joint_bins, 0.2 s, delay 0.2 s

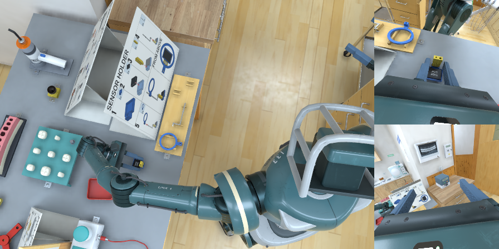R joints 41 63 27 141 -95 77 30, 353 -261 523, 89 45 -7, 46 -89 0, 110. L joints 71 65 -116 48 -35 105 -153, 313 466 33, -45 -72 -52, -84 54 -2, 32. Torso joints 445. Base. Camera 20 356 1385, 27 -8 -96, -32 -95 -1

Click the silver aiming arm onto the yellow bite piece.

128 128 128 128 128 128 128 255 156 142 121 148 115 121 162 75 128 128 128 128
